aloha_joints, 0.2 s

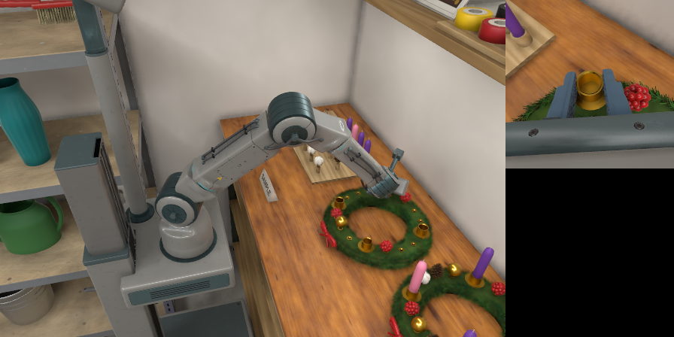R joints 23 42 18 98 78 33 -124, 712 39 94, 56 58 -59, 72 -70 -1, 28. Torso joints 505. Base. Camera 84 -814 909, 16 77 -61, 97 -22 -2
[0.396, 0.739, 0.311, 1.717, 1.356, 0.572, -2.163, 0.25, 0.505, 0.000, 0.000, 0.000]

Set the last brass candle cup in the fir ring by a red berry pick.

[0.401, 0.777, 0.320, 1.718, 1.401, 0.556, -2.230, 0.23, 0.504, 0.000, 0.000, 0.000]
